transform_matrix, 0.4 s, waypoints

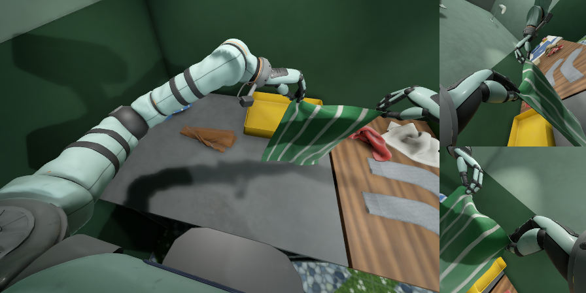R 506 -280 1102, 44 34 -83, 74 40 55, 0, tips 10 35 103, 18 38 104, 4 42 105. L 507 -79 1102, 17 -47 -87, -30 81 -50, 0, tips 12 -44 103, 19 -50 105, 4 -44 103. Base. Head 14 49. Camera 121 18 1382, 56 16 -81, 25 -97 -3
right matrix: -0.516 0.737 0.437 0.506 0.853 0.396 0.340 -0.280 0.078 0.549 -0.832 1.102; gripper: 0.000; thumb: 0.010 0.035 0.103; index: 0.018 0.038 0.104; middle: 0.004 0.042 0.105
left matrix: -0.940 -0.298 0.166 0.507 -0.341 0.814 -0.470 -0.079 0.005 -0.498 -0.867 1.102; gripper: 0.000; thumb: 0.012 -0.044 0.103; index: 0.019 -0.050 0.105; middle: 0.004 -0.044 0.103
base: 0.000 0.000 0.000
head: 0.250 0.848

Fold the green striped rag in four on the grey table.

right matrix: -0.516 0.737 0.437 0.506 0.853 0.396 0.339 -0.280 0.077 0.548 -0.833 1.103; thumb: 0.017 0.067 0.085; index: 0.014 0.018 0.092; middle: 0.004 0.030 0.098
left thumb: 0.017 -0.072 0.086; index: 0.016 -0.030 0.095; middle: 0.004 -0.037 0.099
head: 0.248 0.848
